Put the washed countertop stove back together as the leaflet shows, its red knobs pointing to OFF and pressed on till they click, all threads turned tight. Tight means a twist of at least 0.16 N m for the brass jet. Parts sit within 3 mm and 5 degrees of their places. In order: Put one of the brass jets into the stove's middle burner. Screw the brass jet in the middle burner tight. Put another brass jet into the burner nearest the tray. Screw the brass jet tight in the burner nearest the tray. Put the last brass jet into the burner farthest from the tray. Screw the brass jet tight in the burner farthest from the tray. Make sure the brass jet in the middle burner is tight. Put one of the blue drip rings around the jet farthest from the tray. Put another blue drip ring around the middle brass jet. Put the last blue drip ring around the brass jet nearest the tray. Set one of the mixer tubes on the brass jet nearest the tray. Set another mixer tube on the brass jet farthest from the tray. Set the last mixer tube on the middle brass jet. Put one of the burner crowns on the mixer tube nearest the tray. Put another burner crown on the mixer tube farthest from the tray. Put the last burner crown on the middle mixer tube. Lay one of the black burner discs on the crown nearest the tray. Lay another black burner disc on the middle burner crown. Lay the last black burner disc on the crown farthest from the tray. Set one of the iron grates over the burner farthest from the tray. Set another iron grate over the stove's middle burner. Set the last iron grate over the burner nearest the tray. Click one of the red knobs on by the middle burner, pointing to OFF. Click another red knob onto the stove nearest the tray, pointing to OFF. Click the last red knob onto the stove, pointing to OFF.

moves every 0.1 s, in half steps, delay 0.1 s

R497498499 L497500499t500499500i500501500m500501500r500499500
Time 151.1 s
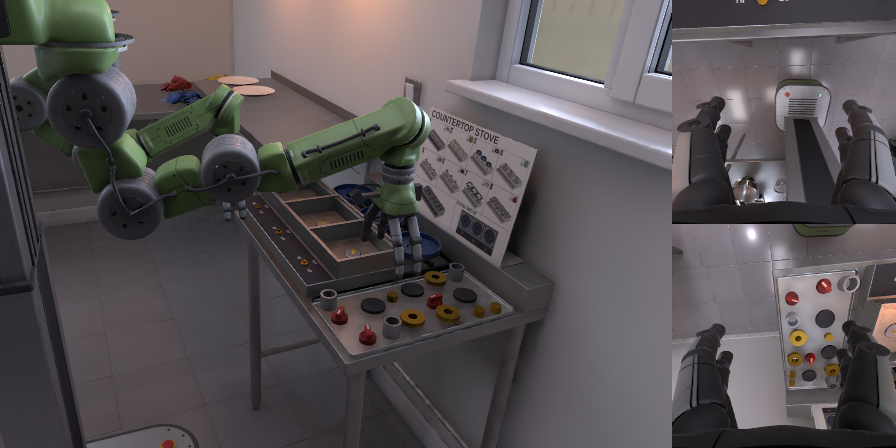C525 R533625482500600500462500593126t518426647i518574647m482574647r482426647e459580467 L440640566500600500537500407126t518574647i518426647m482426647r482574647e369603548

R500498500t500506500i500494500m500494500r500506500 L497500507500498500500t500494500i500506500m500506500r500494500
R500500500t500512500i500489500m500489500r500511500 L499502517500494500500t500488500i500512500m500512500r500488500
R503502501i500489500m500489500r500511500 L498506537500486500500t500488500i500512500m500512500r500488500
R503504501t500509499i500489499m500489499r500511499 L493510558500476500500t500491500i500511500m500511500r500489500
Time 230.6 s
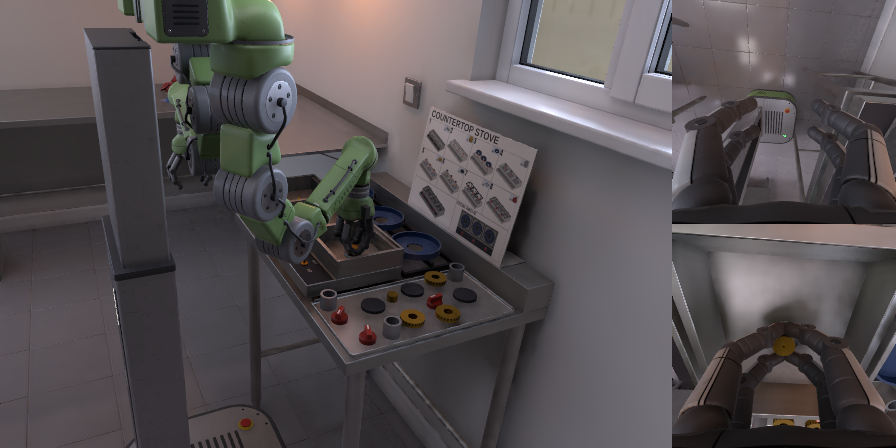C525 R521665561500600499587501550008t519487646i518511646m482512646r482490646e481629501 L401652630500600500588500548060t518538647i518462646m482462646r482538646e430607561

Rt500487500i500515501r500484501
Rt500495500i500506500r500493500
Rr500498500e493484493
R499500498500496500500
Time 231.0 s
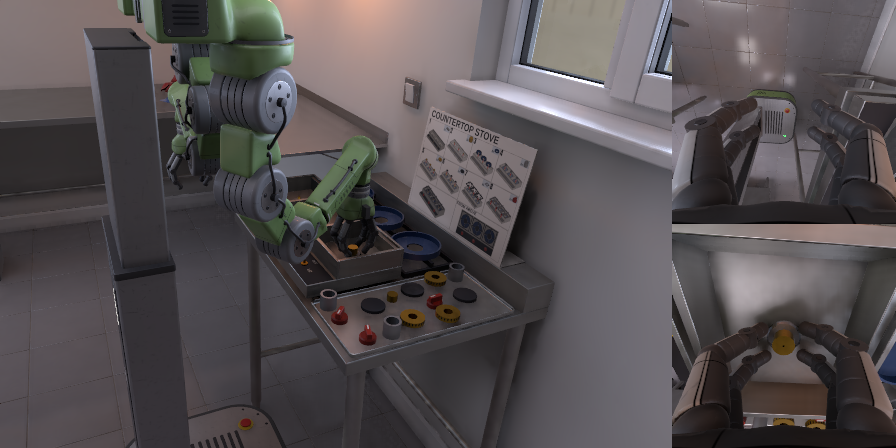C525 R521665561500600499586501550034t519475647i518525647m482524647r482475647e481629501 L401652630500600500588500548060t518538647i518462646m482462646r482538646e430607561

R499500498500472500500
R499500498500440500500t500501500
R499498498502410499500
R499498498502390499500
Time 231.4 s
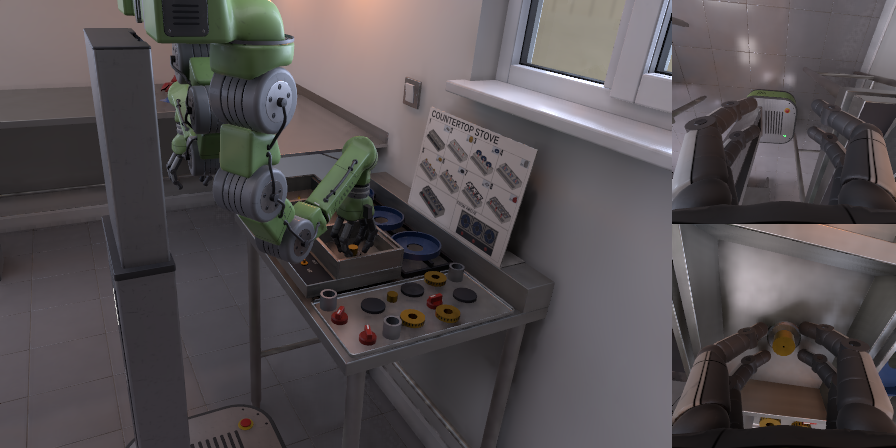C525 R521665561500600499561500579033t519475647i518525647m482524647r482475647e480628501 L401652630500600500588500548060t518538647i518462646m482462646r482538646e430607561

R498498497500380500500
R499500498500376500500
R501500497500376500500
R501500497500378500500
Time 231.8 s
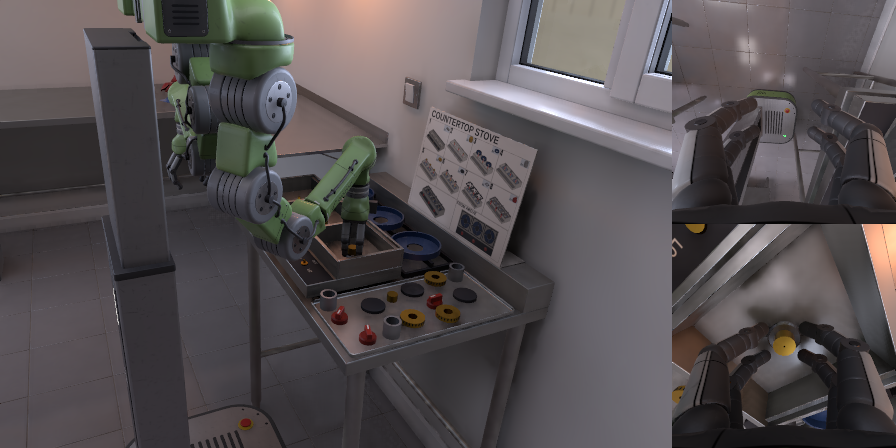C525 R520665561500600500479500598033t519476647i518525647m482524647r482475647e480626500 L401652630500600500588500548060t518538647i518462646m482462646r482538646e430607561

R499498498500378500500
R499498498500378500500
R499498498500378500500
R499498498500378500500
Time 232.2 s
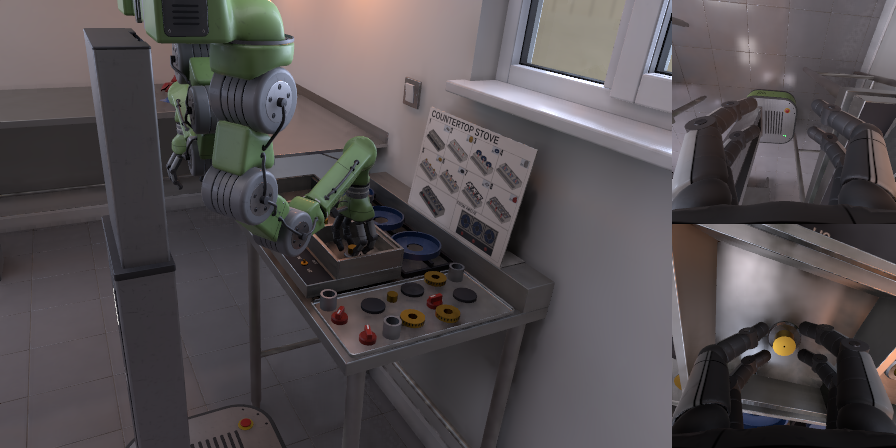C525 R521665561500600500417500556033t519476647i518525647m482524647r482475647e479622499 L401652630500600500588500548060t518538647i518462646m482462646r482538646e430607561

R499500498502378499500
R499500498502378499500
R499498498500378500500
R498498497500378500500
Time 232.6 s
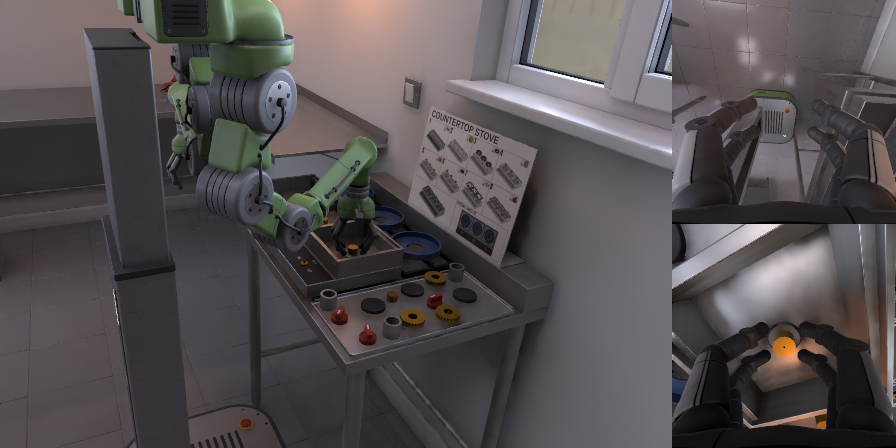C525 R520665561500600500404500472033t519476647i518525647m482524647r482475647e479619498 L401652630500600500588500548060t518538647i518462646m482462646r482538646e430607561

R496500493500378500500
R492500491500378500500
R488498489500376500500
R488498489502378499500
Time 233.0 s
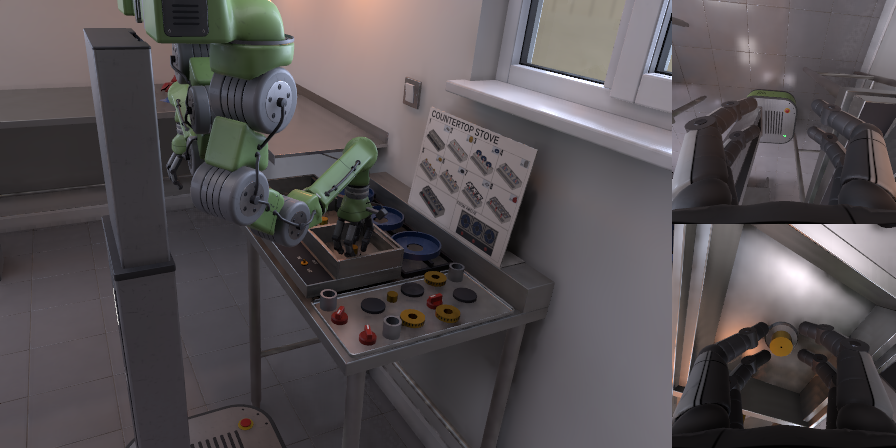C525 R519665560500600500460500408033t519476647i518525647m482524647r482475647e477616496 L401652630500600500588500548060t518538647i518462646m482462646r482538646e430607561

R488498489502378499500
R489500491500382500500
R493500493500396500500
R497500495500418500500
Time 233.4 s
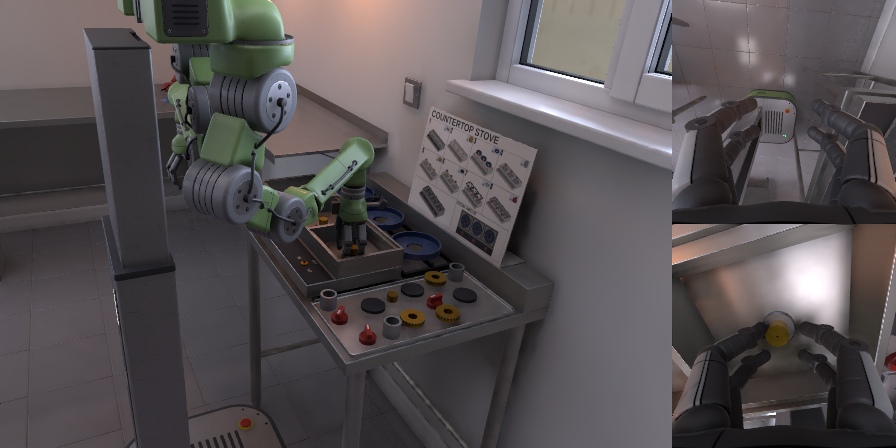C525 R517665558500600500543500410034t519475647i518525647m482524647r482475647e476613494 L401652630500600500588500548060t518538647i518462646m482462646r482538646e430607561

R501498497500454500500
R499498498
R499498498500498500500
R499500498
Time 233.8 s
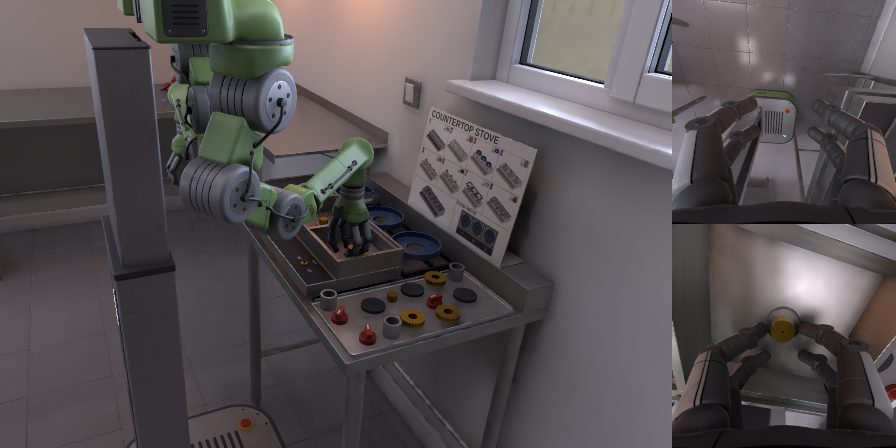C525 R517665558500600500567500425033t519476647i518525647m482524647r482475647e476612494 L401652630500600500588500548060t518538647i518462646m482462646r482538646e430607561

Rt500503500i500497500m500497500r500503500
Rt500506500i500495500m500495500r500505500
Rm500495500r500505500
Rt500506500i500495500m500495500r500505500
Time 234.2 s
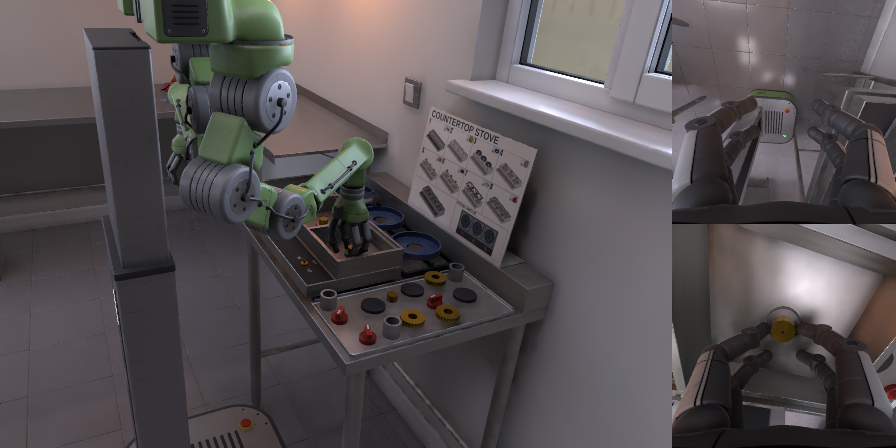C525 R517665558500600500567500426025t519480647i518521647m482521647r482479647e476612494 L401652630500600500588500548060t518538647i518462646m482462646r482538646e430607561

R499500498t500500499i500495500m500495500r500505500
Ri500499500m500495500r500505500
R499500498m500495500r500505500
Rm500495500r500505500
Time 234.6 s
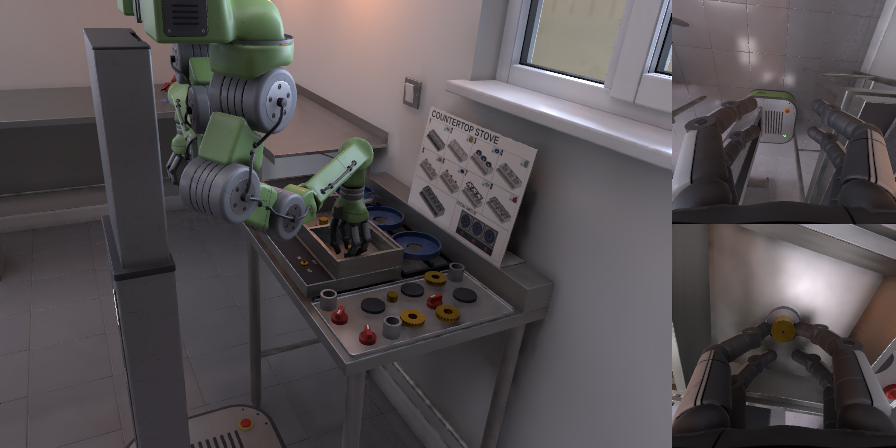C525 R517665558500600500567500425025t519479646i518520647m482515647r482485647e476612494 L401652630500600500588500548060t518538647i518462646m482462646r482538646e430607561

Rm500495500r500505500
Rt500500501m500495500r500505500
Rm500495500r500505500
Rm500495500r500505500
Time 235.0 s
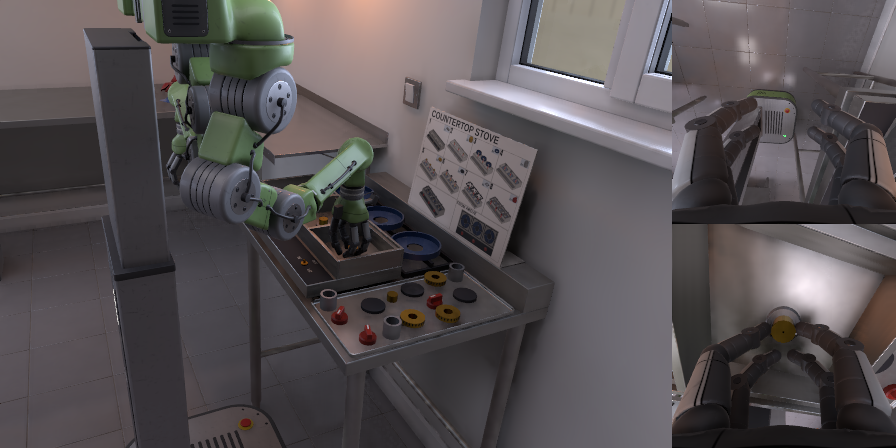C525 R517665558500600500567500425025t519479647i518520647m482510647r482490647e476612494 L401652630500600500588500548060t518538647i518462646m482462646r482538646e430607561

Rm500494500r500506500
Rt500507497i500491497m500492496r500508496
Rt500519492i500474489m500477486r500523486
Rt500529486i500461478m500465474r500535474
Rt500531484i500458474m500463471r500538471
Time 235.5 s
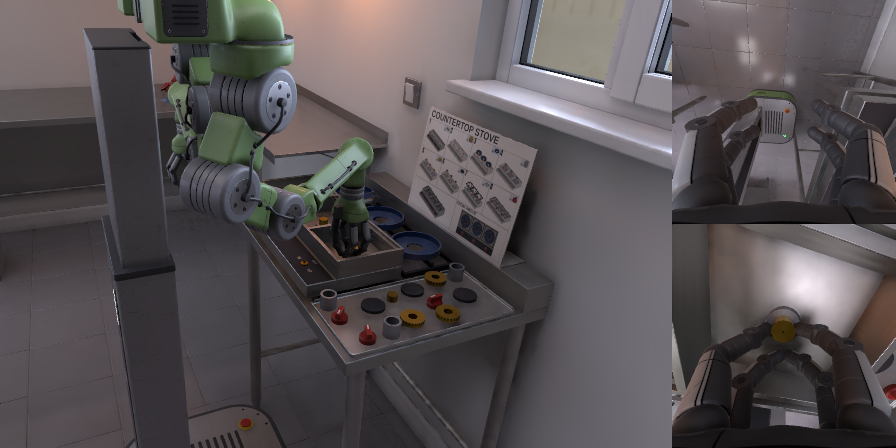C525 R517665558500600500567500425020t519482646i518518646m482505645r482495645e476612494 L401652630500600500588500548060t518538647i518462646m482462646r482538646e430607561

hold
Ri500458474m500463472
Rt499529484
R499498498500504500500
R496498501500520500500
R494498502500540500500
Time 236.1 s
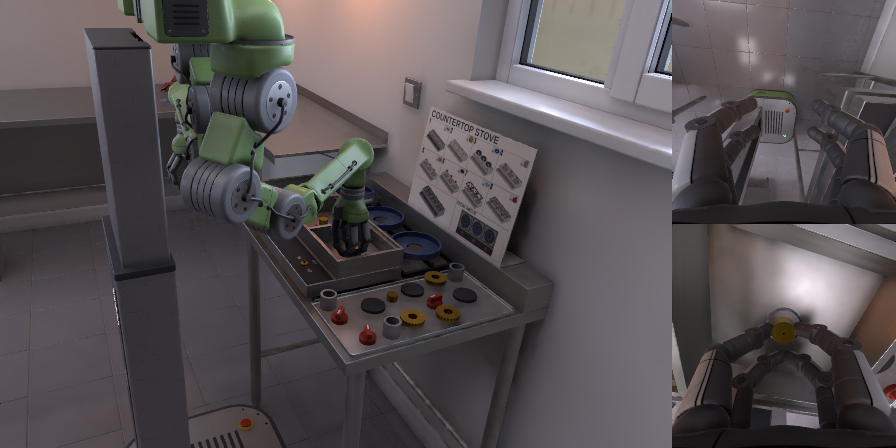C525 R517665558500600500560500420019t518483646i518518646m482504645r482495645e476612494 L401652630500600500588500548060t518538647i518462646m482462646r482538646e430607561

R493498504500558500500t500526487i500461478m500466476r500534476
R493498507502570499500t500529485i500458474m500463472r500537472
R494498509502576499500
R495498511500578500500t500526487i500461478m500466476r500534476
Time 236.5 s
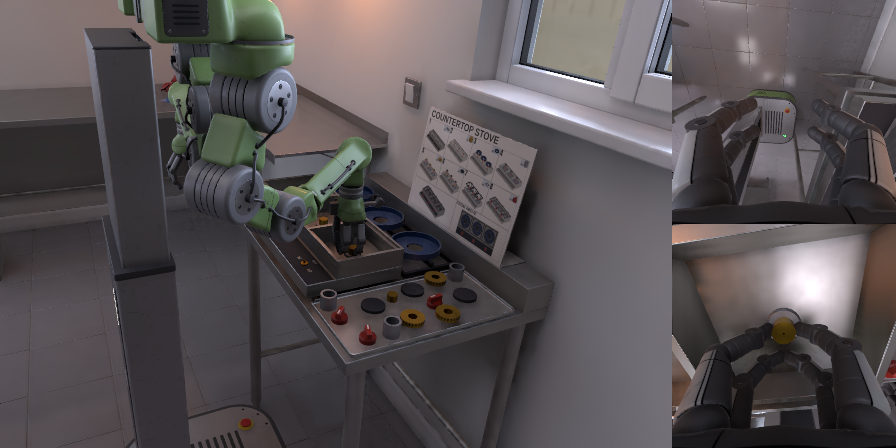C525 R516665560500600500521500402019t518483646i518518646m482504645r482495645e476614495 L401652630500600500588500548060t518538647i518462646m482462646r482538646e430607561

R497498509500578500500t500529485i500458474m500463472r500537472
R499498510500578500500
R499498510500576500500
R501498509502576499500
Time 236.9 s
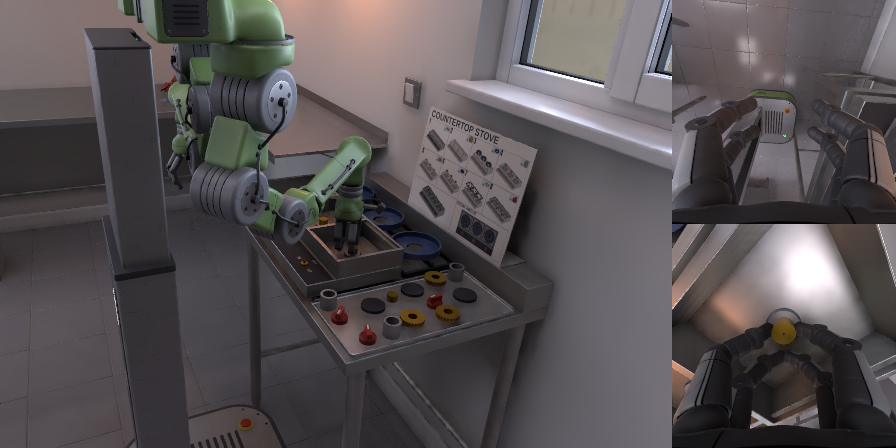C525 R517666562500600500466500406019t518483646i518518646m482504645r482495645e477617498 L401652630500600500588500548060t518538647i518462646m482462646r482538646e430607561

R504498509502576499500
R504498509500578500500
R506498508500578500500
R507498507500576500500
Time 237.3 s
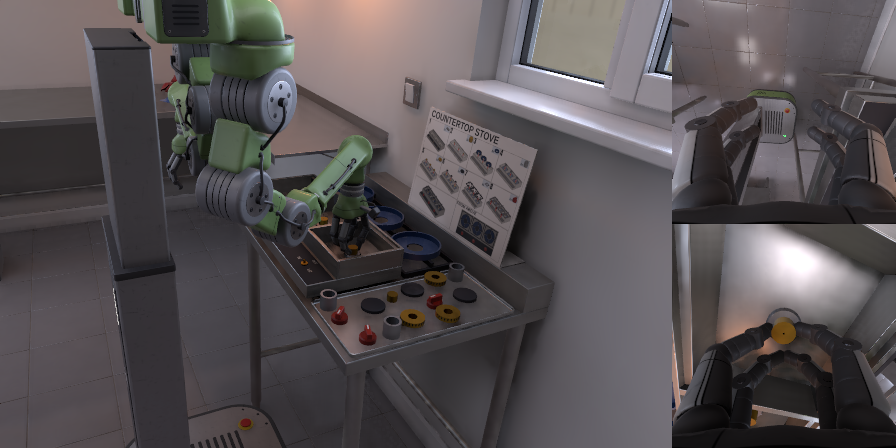C525 R518666564500600500422500438019t518483646i518518646m482504645r482495645e479619500 L401652630500600500588500548060t518538647i518462646m482462646r482538646e430607561

R508498504502576499500
R508498504502576499500
R509498503500572500500
R508498502500564500500
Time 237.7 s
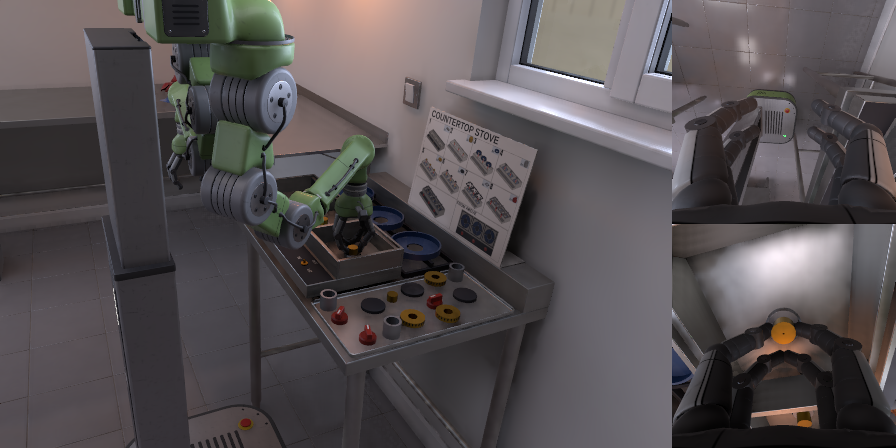C525 R520666565500600500401500486019t518483646i518518646m482504645r482495645e480621501 L401652630500600500588500548060t518538647i518462646m482462646r482538646e430607561

R509498499500558500500t501526487i499462478m500467476r500534476
R508498497500556500500i499462477m500466476
R507500496500552500500t501529485i499458474m500463472r500537472
R505498497502548499500i499458474
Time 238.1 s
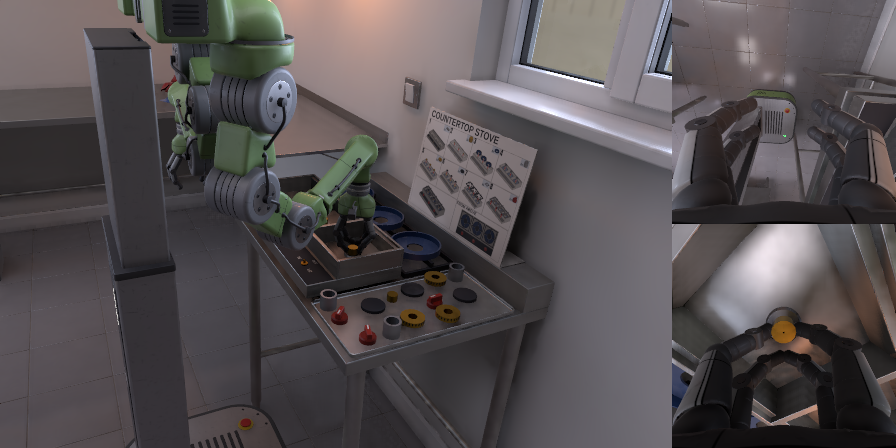C525 R522666565500600500403500526018t518483646i518517646m482504645r482495645e481622502 L401652630500600500588500548060t518538647i518462646m482462646r482538646e430607561

R505498497500546500500i499458474
R505500497500546500500i499459474
R506500494500546500500
R506498494500546500500i499459474
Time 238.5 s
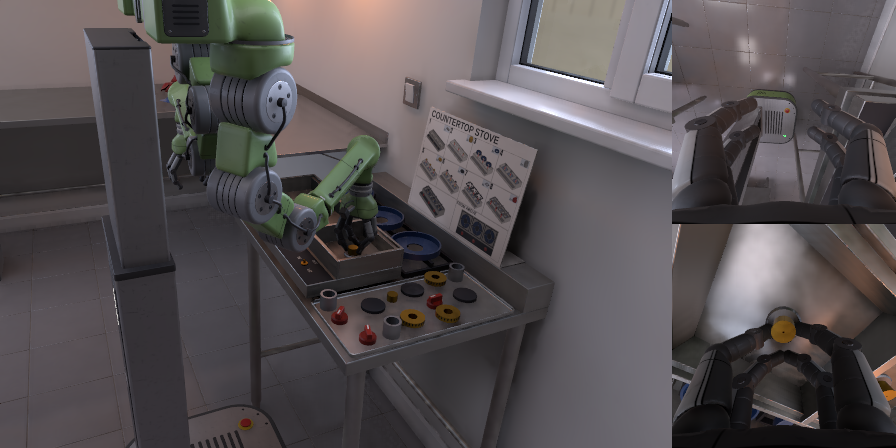C525 R523666565500600500416500555019t517483646i518517646m482504645r482495645e482623503 L401652630500600500588500548060t518538647i518462646m482462646r482538646e430607561

R504498495500538500500i499459474
R497500499500490500500i498458474
Ri498459474
Ri498459474
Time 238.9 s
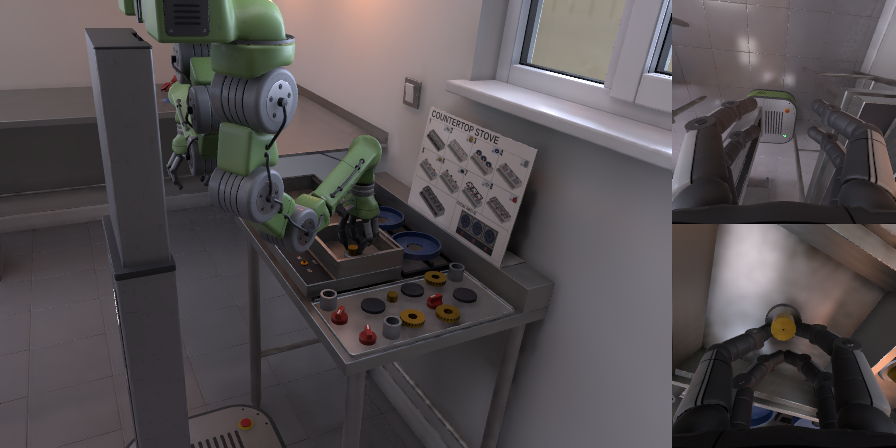C525 R524666565500600500419500558018t518483646i518517646m482504645r482495645e482623503 L401652631500600500588500548060t518538647i518462646m482462646r482538646e430607562

R496500493500498500500i498459474
Ri498459474
R496500493500502500500i498459474
R497500492500512500500i498459474
R498500489500520500500i498459474
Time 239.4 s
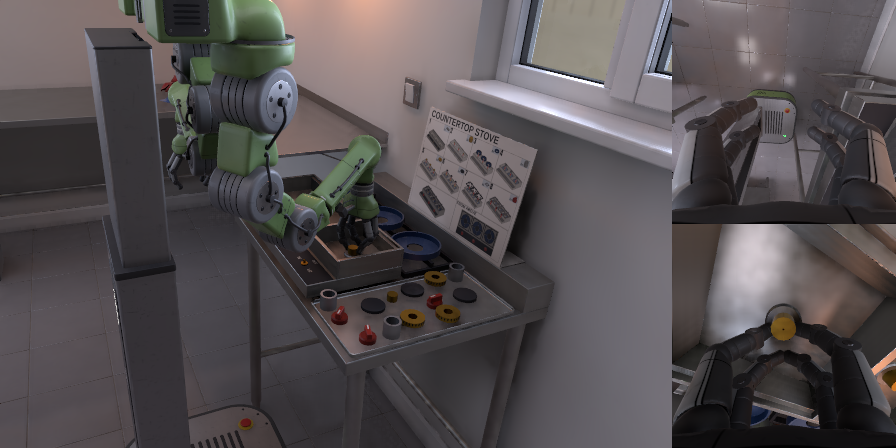C525 R524666565501600500421500561018t518483646i518517646m482504645r482495645e482624503 L401652631500600500588500548060t518538647i518462646m482462646r482538646e430607561

R498500489500524500500i498459474
R497500492498524501500i498459474
R497500492i498459474
Ri498459474
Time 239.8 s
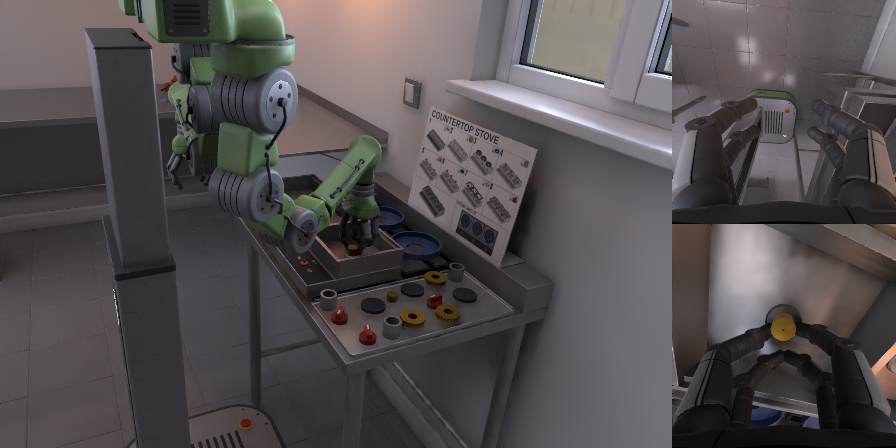C525 R524666564501600500431500572018t517483646i518517646m482504645r482495645e482624503 L401652631500600500588500548060t518538647i518462646m482462646r482538646e430607561

Ri497459474
Rt502528485i497459474
R498498497500500500500i497459474
Ri497459474
Ri497459474
Ri497459474
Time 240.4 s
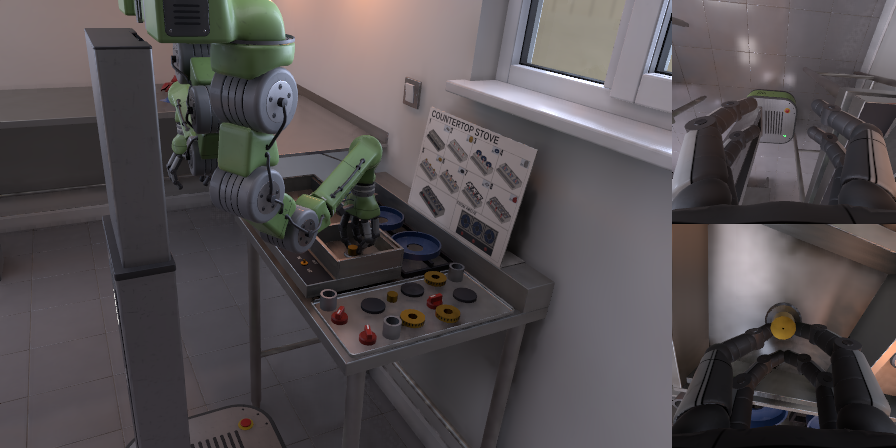C525 R525666565501600500431500572017t518483646i518517646m482504645r482495645e482624503 L401652630500600500588500548060t518538647i518462646m482462646r482538646e430607561

Rt501522490i497467483m500471481r500529481
R496500493t500508497i499488496m500489495r500511495
R493500493t500499500i500501500m500501500r500499500
R493500493t500499500i500501500m500502500r500498500
Rt501499500i500501500m500503500r500497500
R497500495t501499500i500501500m500503500r500497500
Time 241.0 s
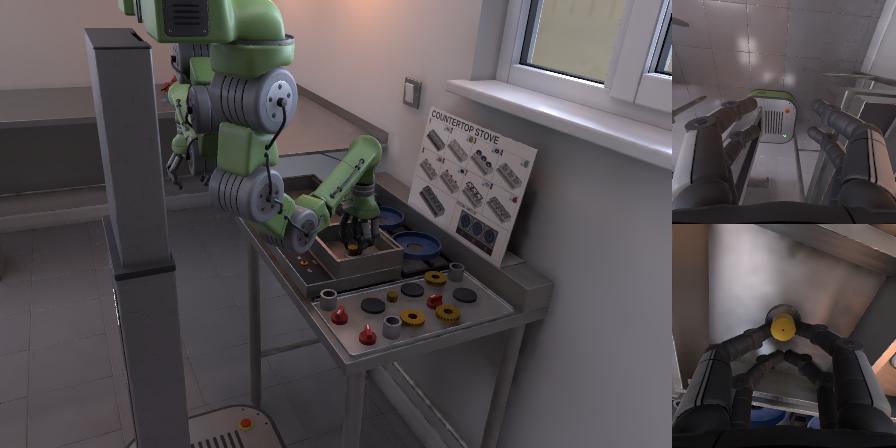C525 R524666564501600500431500573023t517480646i518519646m482507646r482493646e482624503 L401652630500600500588500548060t518538647i518462646m482462646r482538646e430607561

Rt501495500i500505500m500508500r500492500
Rt500491500i500508500m500516501r500485501
Rt500493500i500510500m500515501r500486501
Rt500498500i500504500r500489501
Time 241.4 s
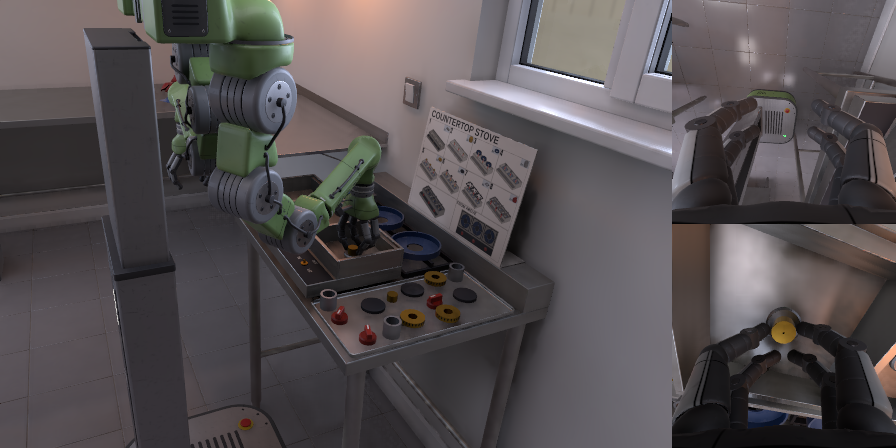C525 R524666564500600500431500573035t518474646i518525646m482517646r482483646e482624503 L401652630500600500588500548060t518538647i518462646m482462646r482538646e430607561

Rt500502500i500499500
Rt500503500i500496500r500498500
hold
hold
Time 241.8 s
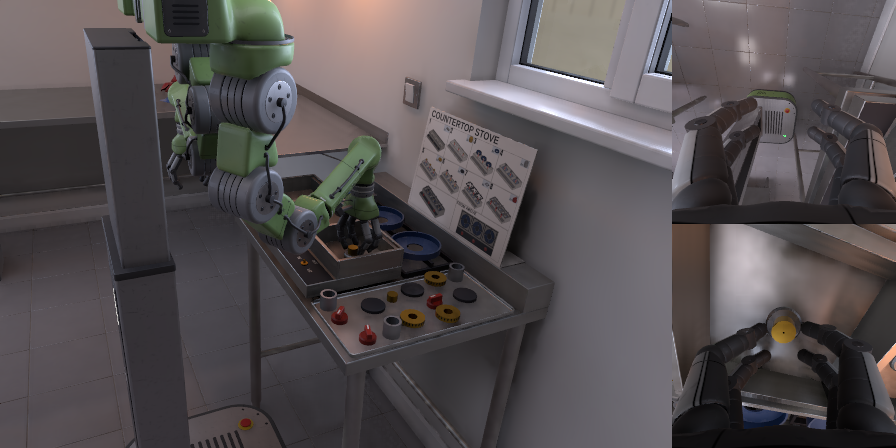C525 R524666564500600500431500572033t518475646i518525646m482524647r482476647e482624503 L401652630500600500588500548060t518538647i518462646m482462646r482538646e430607561

hold
R499498498
R499496498
R499486498
R499472496
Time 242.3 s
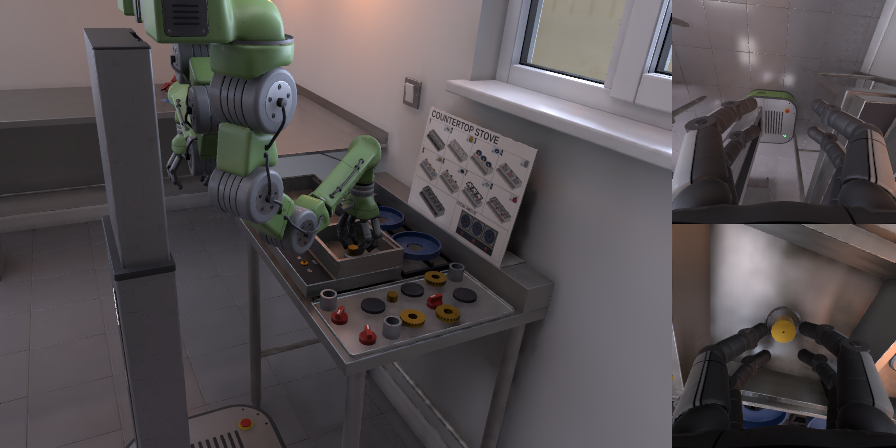C525 R524665564501600500431500572033t518475646i518525646m482524647r482476647e482624503 L401652630500600500588500548060t518538647i518462646m482462646r482538646e430607561

R506452484
R514440467t500502500i500498500m500497500r500503500
R528444438501502502500t500505500i500496500m500495500r500505500
R541462410i500496500r500505500
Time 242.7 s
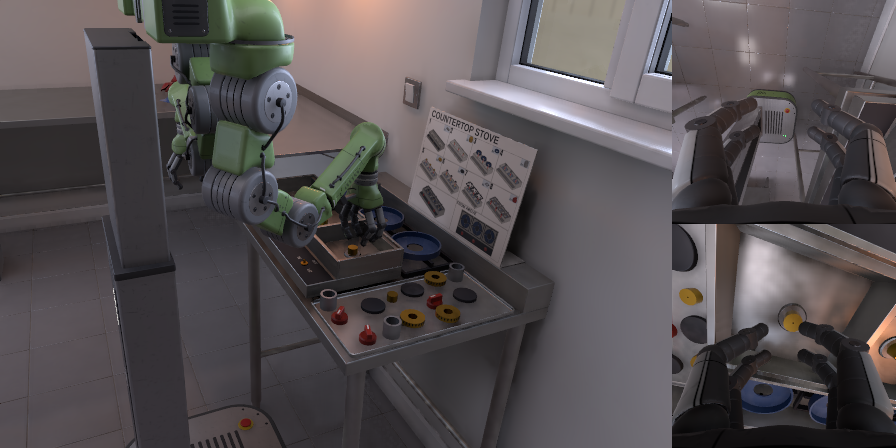C525 R527654557500600501431500573030t518477646i518523646m482523647r482478647e482618500 L401652630500600500588500548060t518538647i518462646m482462646r482538646e430607562

R548480396t500504500i500496500m500495500r500505500
R552494393t500504500i500496500m500495500r500505500
R550510395t500504500i500496500
R547526401t500502499i500496499m500496499r500504499
